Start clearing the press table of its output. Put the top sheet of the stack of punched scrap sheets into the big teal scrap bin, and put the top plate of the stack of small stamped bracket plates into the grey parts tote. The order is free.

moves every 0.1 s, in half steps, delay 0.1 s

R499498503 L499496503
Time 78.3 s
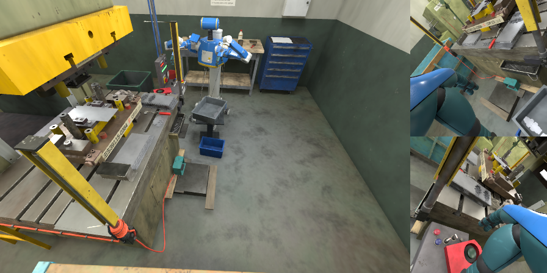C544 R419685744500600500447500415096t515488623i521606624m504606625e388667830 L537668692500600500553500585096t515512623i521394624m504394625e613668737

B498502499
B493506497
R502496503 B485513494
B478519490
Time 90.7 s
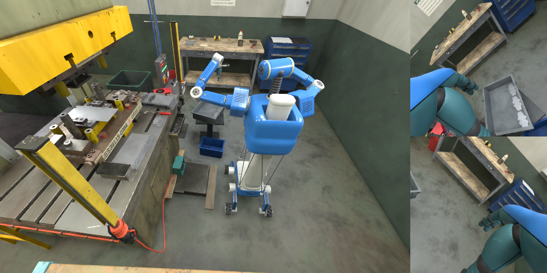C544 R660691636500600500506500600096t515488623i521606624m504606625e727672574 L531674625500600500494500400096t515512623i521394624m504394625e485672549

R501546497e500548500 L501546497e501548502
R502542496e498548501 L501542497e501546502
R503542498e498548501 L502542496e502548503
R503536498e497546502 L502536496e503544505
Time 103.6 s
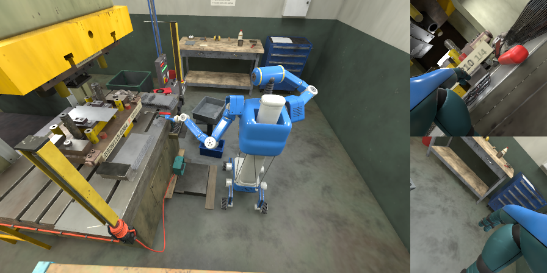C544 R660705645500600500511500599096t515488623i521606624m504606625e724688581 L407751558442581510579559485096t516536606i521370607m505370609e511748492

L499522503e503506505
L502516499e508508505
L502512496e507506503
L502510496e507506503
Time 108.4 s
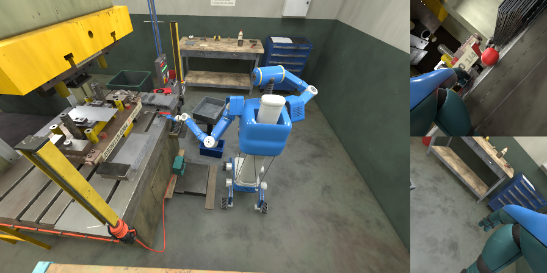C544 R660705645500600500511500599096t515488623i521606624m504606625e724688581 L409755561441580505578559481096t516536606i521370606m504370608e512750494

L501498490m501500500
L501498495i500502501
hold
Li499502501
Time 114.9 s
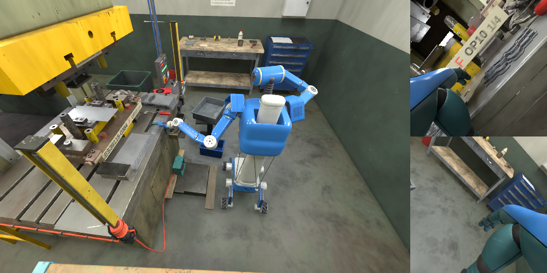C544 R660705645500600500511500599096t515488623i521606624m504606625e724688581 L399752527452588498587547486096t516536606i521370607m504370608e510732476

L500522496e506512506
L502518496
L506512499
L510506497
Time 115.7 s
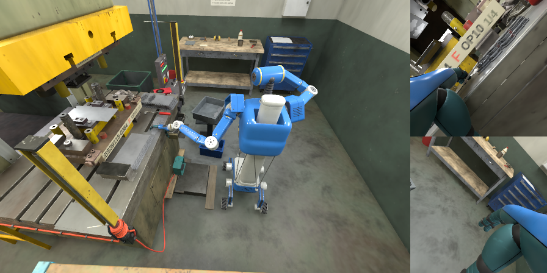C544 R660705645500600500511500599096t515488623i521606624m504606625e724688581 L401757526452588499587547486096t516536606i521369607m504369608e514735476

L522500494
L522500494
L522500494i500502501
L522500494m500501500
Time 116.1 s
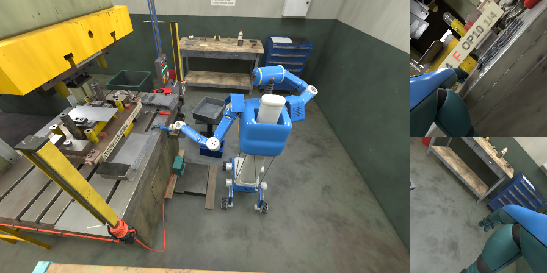C544 R660705645500600500511500599096t515488623i521606624m504606625e724688581 L405757525452588499587547486096t516536606i521369606m504369608e516736474

L522498494
L522500494m500502501
L522500494
L520500495i499502502
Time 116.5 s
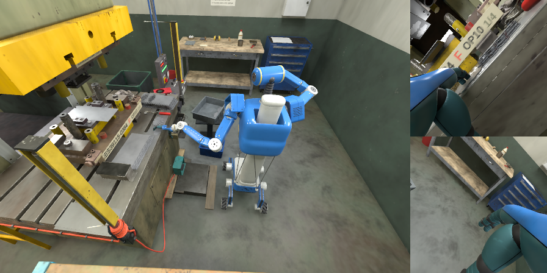C544 R660705645500600500511500599096t515488623i521606624m504606625e724688581 L409757524452588498587547486096t516536606i521370606m504369607e520737473

L520498495m500502501
L516498495
L510500497i500503502e509506499
L505500497m500502501e507510503
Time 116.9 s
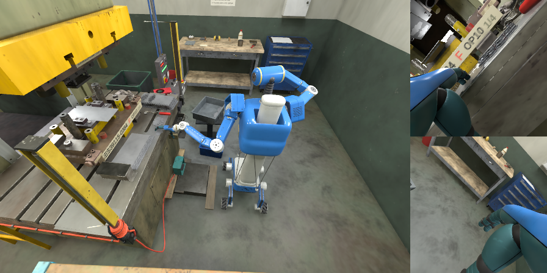C544 R660705645500600500511500599096t515488623i521606624m504606625e724688581 L412757523452588498587547486096t516536606i521370607m504369608e523737471

L503500498e503508505
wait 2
Li501503502
L500498500t500496504i501508506m500507506
L497484499t500488510i500513510m500512510
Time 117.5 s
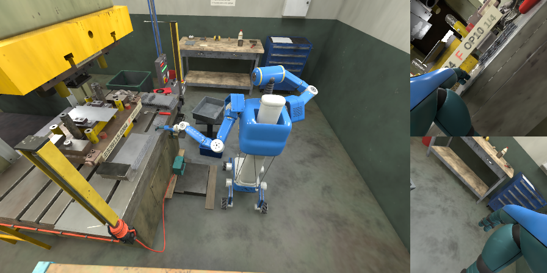C544 R660705645500600500511500599096t515488623i521606624m504606625e724688581 L412757523452588498587547486096t516536606i521370607m504370608e524738472

L496468500i500512510m500512510e489496502
L496460500t500491507i500513509m500513509e489504509
L497460499501500502500t500494503i500513508m500513508e496510509
L503468498503500517500t500496502i500512507m500513507e517522508
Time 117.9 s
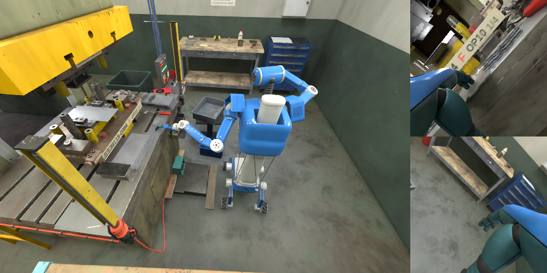C544 R660705645500600500511500599096t515488623i521606624m504606625e724688581 L412752524452588499587547486096t516524616i521384618m504383619e522739473

L510480497506502529500t500496502i500510506m500512505e543540513
L517488497508502537500t500496502i500511504m500512502e560554522
L517490497508502537500t500494504i500511503m500511501e562552525
L517494497510502539500t500492504i500509501m500512500e560556534
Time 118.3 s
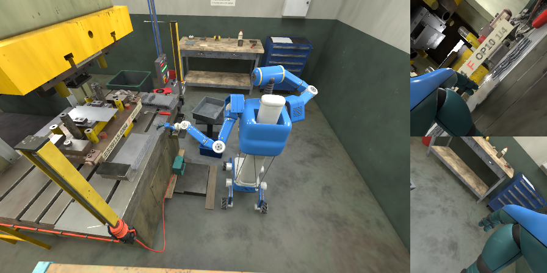C544 R660705645500600500511500599096t515488623i521606624m504606625e724688581 L413748523437578502577563488096t516518619i521398625m504399625e532747476

L517494497510502539500i500512500m500512500e560560548
L515496498511502538500t500488503i500510500m500512500
L512494497508502537500t500490502i500510500m500512500
L508498498508500537500t499485501i500511500m500510500
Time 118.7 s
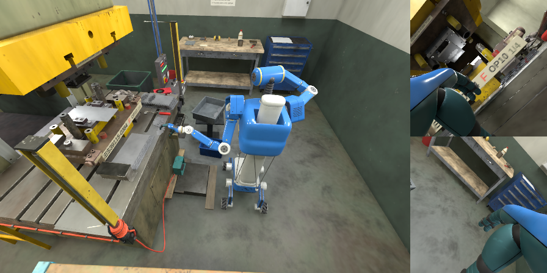C544 R660705645500600500511500599096t515488623i521606624m504606625e724688581 L415746523420559508559581492080t516508624i521411626m504413625e543759486

L502498499507500538500t499487500i500509500m500505500
L496500500507500538500t500489500i500504500m500503500
L488502500505500539500t500489500i500502500
L484502500505500539500t500497500i500504499m500502499
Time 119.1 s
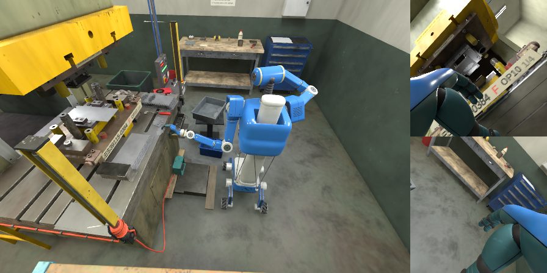C544 R660705645500600500511500599096t515488623i521606624m504606625e724688581 L415745523409540511540592495058t515494624i521421626m504421625e547767501

L482502501504500537500t501487499i500511498m500506499
L488500500503500524500t500496500i501500500m499500500
Lt500489499i500504500m500502500
L501496497t499501501i500494501m500497501
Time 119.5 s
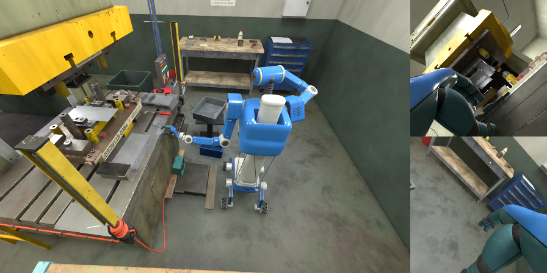C544 R660705645500600500511500599096t515488623i521606624m504606625e724688581 L412745524402518512518598498042t516483624i521428625m504425625e543771520

Lt500502500
hold
L501498497t500488500i500512500m500512500
L501500495t500488500i500512500
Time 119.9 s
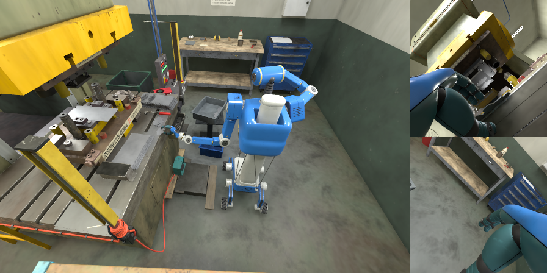C544 R660705645500600500511500599096t515488623i521606624m504606625e724688581 L412745524402517512517598498047t515484624i521422626m504422626e543772521

Lt500488500i500513500m500513500
Lt500495499i500504499m500502499
Lt501485496i500510497m500505498
Lt500498499i500504499m500502499
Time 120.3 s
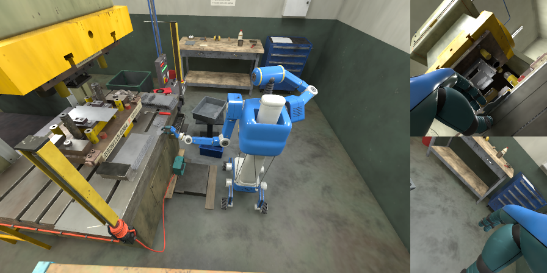C544 R660705645500600500511500599096t515488623i521606624m504606625e724688581 L412745523402517512517598498021t515471624i521436626m504435626e543771521

Lt501490497i500509498m500506499
Lt499503502i500500502m500503501
Li500500501m500503501
Lt499503502i500500501m500503501
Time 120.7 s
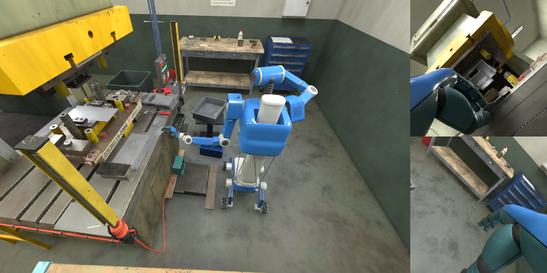C544 R660705645500600500511500599096t515488623i521606624m504606625e724688581 L412745523402517512517598498008t516464623i521442625m504440625e543771521

Lt500498501i500504500m500504500
Lt500496500m500505500
Lt500495500i500504500m500505500
Lt500495500i500504500m500505500
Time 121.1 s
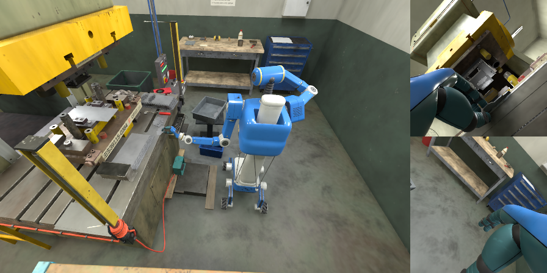C544 R660705645500600500511500599096t515488623i521606624m504606625e724688581 L412745523402517512517598498005t515464624i521445625m504444625e543771521

Lt500496500i500504500m500504500
Lt500498500m500501500
Lt501486494i499508496m500505497
Lt503474488i498516492m501509495
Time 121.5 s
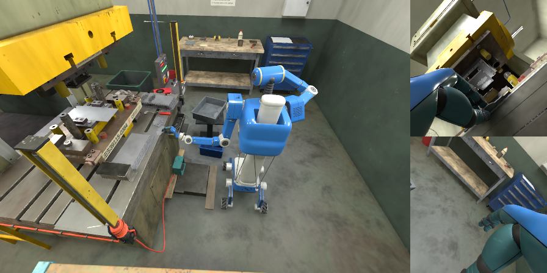C544 R660705645500600500511500599096t515488623i521606624m504606625e724688581 L412745523402517512517598498000t515462625i521448626m504447626e543771521

Lt505466481i498521488m501512493
Lt505468483
Lt505468483i501521489
L501496497
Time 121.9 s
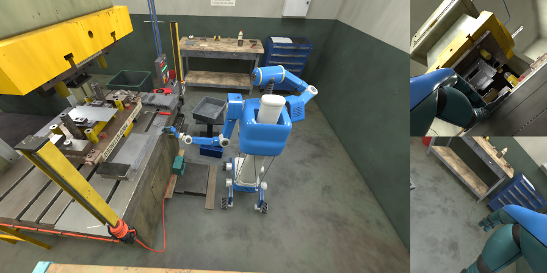C544 R660705645500600500511500599096t515488623i521606624m504606625e724688581 L412745523402517512517599498000t516459624i520449624m506448625e543771521

L503490498
L508484498
L514478496
L521474496
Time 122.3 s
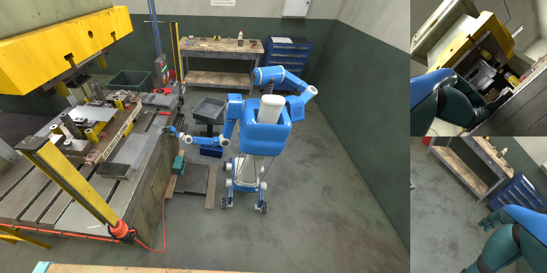C544 R660705645500600500511500599096t515488623i521606624m504606625e724688581 L413743523402517512517598498000t516459624i521449625m506448625e544771519

L530468496
L537464496
L541464494
L534470494
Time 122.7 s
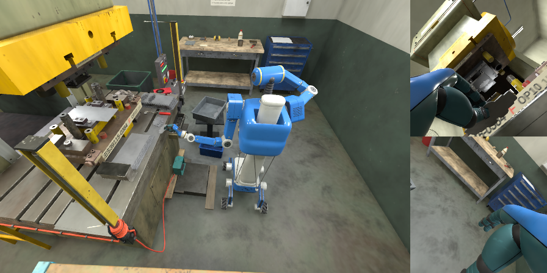C544 R660705645500600500511500599096t515488623i521606624m504606625e724688581 L418738523402518511518598498000t516459624i521449625m506448625e548771517

L518482496
hold
hold
hold
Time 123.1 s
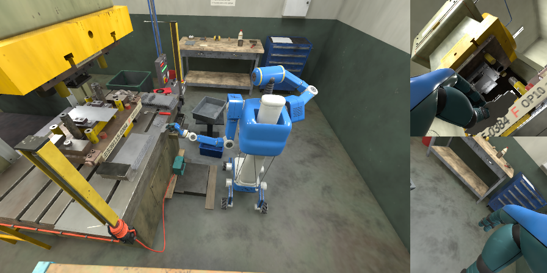C544 R660705645500600500511500599096t515488623i521606624m504606625e724688581 L422735522402518512517598498000t516459624i521449625m506448625e552771514

hold
L519500540497506490500
L537502580492512479500
L551504603491516473500
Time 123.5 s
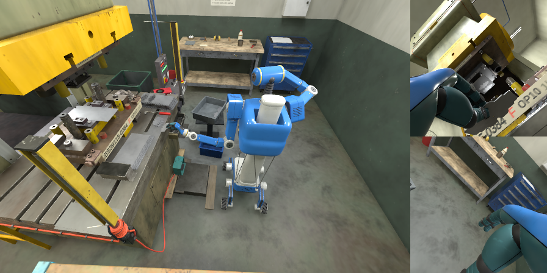C544 R660705645500600500511500599096t515488623i521606624m504606625e724688581 L424736527403521514521598496000t516459624i521449625m506448625e552771513

L552504604491518473500
L550506605491520473500e496468416
L549506608490520471500e470458404
L550504605490518471500e444452405
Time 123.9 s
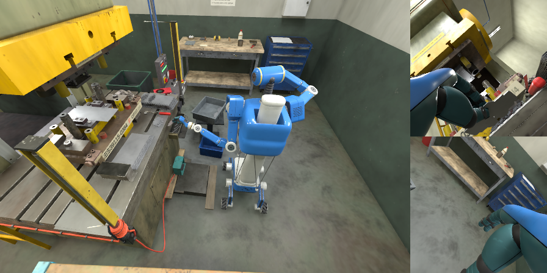C544 R660705645500600500511500599096t515488623i521606624m504606625e724688581 L435738551412542523539591485000t516459623i521449625m506448625e555765496

L551506607491520470500e431458429
L550506605491520470500e424468460
L549508608490520471500e415476484
L548506609490520471500e407478501
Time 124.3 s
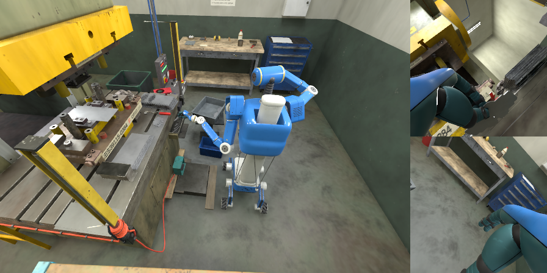C544 R660705645500600500511500599096t515488623i521606624m504606625e724688581 L445741572425559530553580473000t516459623i521449625m506448625e541759487

L547508607491520473500e405484521
L548508606491520473500e412492540
L550514605491518473500e422500557
L551518603490518476500e436506567
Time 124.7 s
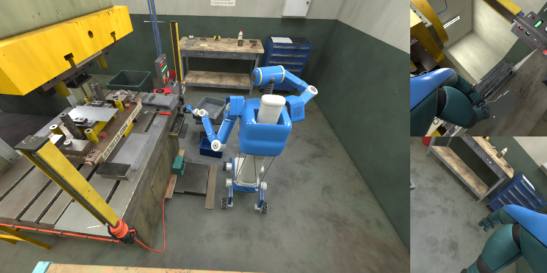C544 R660705645500600500511500599096t515488623i521606624m504606625e724688581 L455744593441574534563568461000t516459623i521449625m506448625e524757494

L550522601490520480500i498520489m499512493e449508571
L551526600493522488500e464512568
L554528600493522493500e473512568
L555534598494522494500i498521489m503510495e481512565
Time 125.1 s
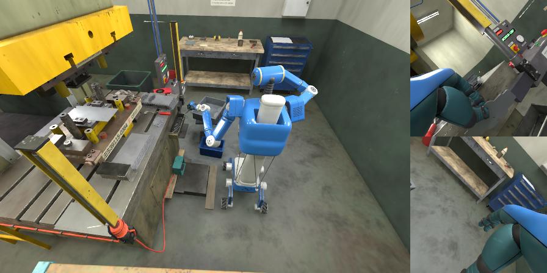C544 R660705645500600500511500599096t515488623i521606624m504606625e724688581 L464749611452580536563559450000t516459623i521448625m501449624e518759504

L555538598494522494500
L554540596494522494500
L556540595494522494500
L556540595492524495500t502469484m501512493
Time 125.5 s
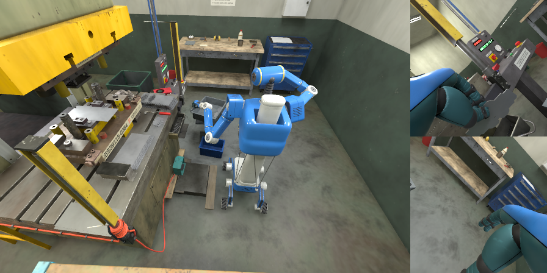C544 R660705645500600500511500599096t515488623i521606624m504606625e724688581 L476758632462584538557554438000t517458623i522448625m504448625e515762521

L556540595492524495500
L557540597493524493500e490498572
L554540596493522493500e494496574
L554540596494522494500e497494577
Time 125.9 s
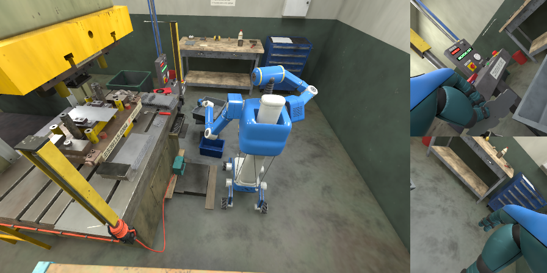C544 R660705645500600500511500599096t515488623i521606624m504606625e724688581 L487767651471588539548548427000t517459624i522449625m509449625e514762535

L554540596494522494500i497520489m497513492e503494578
L557540597494522494500e504492580
L556540595494522494500
L553542594494522494500t502469483i497521489m503509495
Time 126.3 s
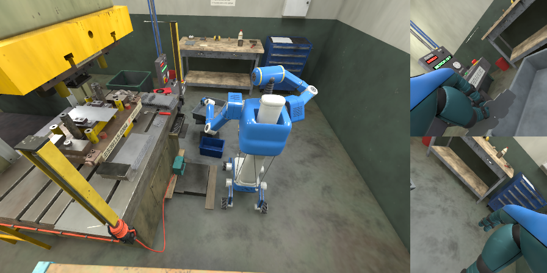C544 R660705645500600500511500599096t515488623i521606624m504606625e724688581 L498776670480590538539543418000t516459624i522448625m502450624e515760550

L552544593494522494500
L544552583494520494500
L534564575495518496500m501511494
L520580560
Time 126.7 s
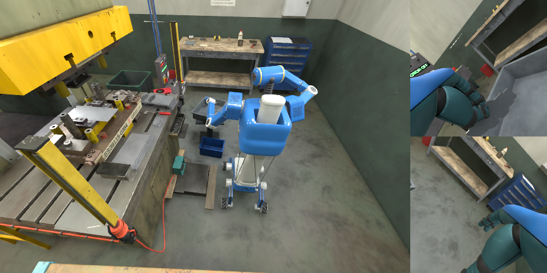C544 R660705645500600500511500599096t515488623i521606624m504606625e724688581 L507787687488593536528538412000t517458623i522448625m504449625e518757565

L510592548
L502600534
L497596525
L496582516
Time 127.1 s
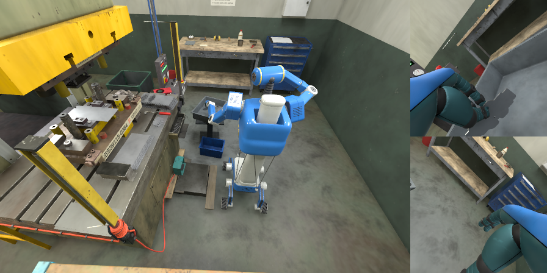C544 R660705645500600500511500599096t515488623i521606624m504606625e724688581 L508806695489593536527537411000t516458623i522448625m501449624e525755575

L496564509t501470484
L498544504
L500530500
L502514499
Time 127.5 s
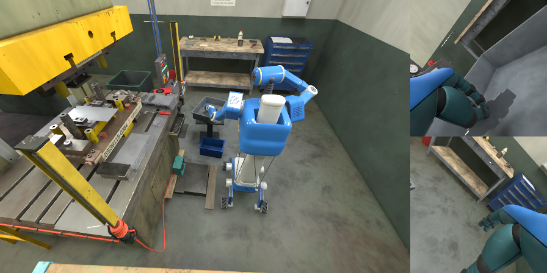C544 R660705645500600500511500599096t515488623i521606624m504606625e724688581 L507816697489593536527538411000t516458623i522448625m501449624e529754580

hold
L501496497500500500500
hold
Lt500470484i497522488
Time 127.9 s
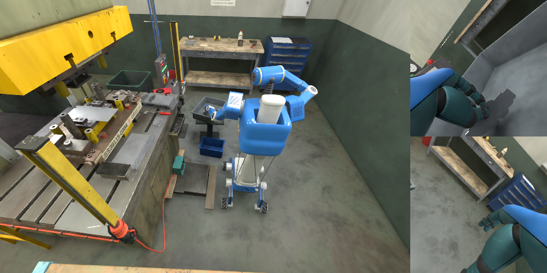C544 R660705645500600500511500599096t515488623i521606624m504606625e724688581 L508817697489593536527538411000t516458623i522448625m501449624e530753581

Lt499484493i498512495m502506497
Lt501500500i501500500m500501500
Lt500502500i501498500m500498500
Lt500504500i501496500m499496500
Lt499510500i500490500m499490500
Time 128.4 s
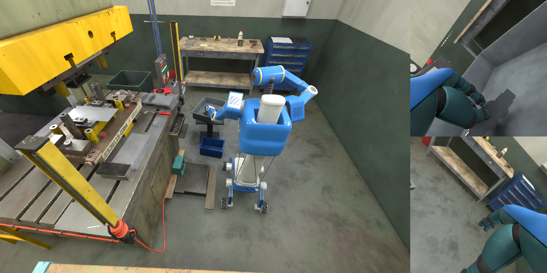C544 R660705645500600500511500599096t515488623i521606624m504606625e724688581 L508817697489593536527538411000t516461624i522446625m501448625e530753581

Lt499521500i499481500m501484500
Lt499516500i499484500m501484500
Li499491500m501488500
Lt500502500m502494500
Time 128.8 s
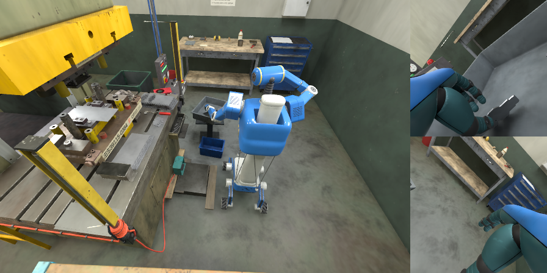C544 R660705645500600500511500599096t515488623i521606624m504606625e724688581 L508817697489593536527538411030t515477624i522430625m502433625e530753581

hold
hold
hold
hold
L499452498t500507500i500493500m501494500
